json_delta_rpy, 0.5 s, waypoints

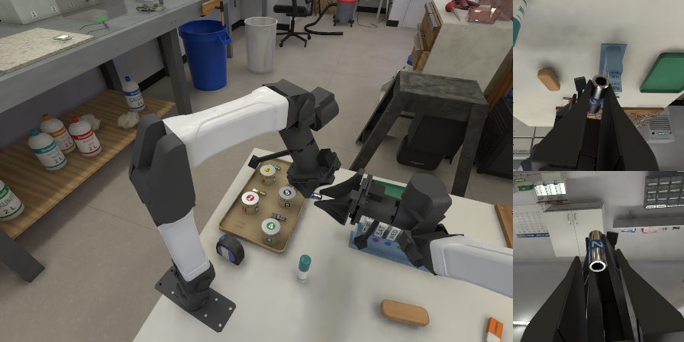R 339 117 180, -4 100 0, -99 -4 -10, 34. L 339 154 183, 10 -47 -88, 99 3 10, 14. Camera -89 42 651, 63 37 -68, 51 -86 0

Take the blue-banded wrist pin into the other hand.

{"right": {"position": {"x": 0.8, "y": 1.6, "z": 0.4}, "rotation": {"roll": 0.1, "pitch": -0.1, "yaw": -0.1}, "grip": 0.06}, "left": {"position": {"x": -0.4, "y": 0.0, "z": -0.1}, "rotation": {"roll": 0.0, "pitch": 0.1, "yaw": 0.0}, "grip": 0.05}}
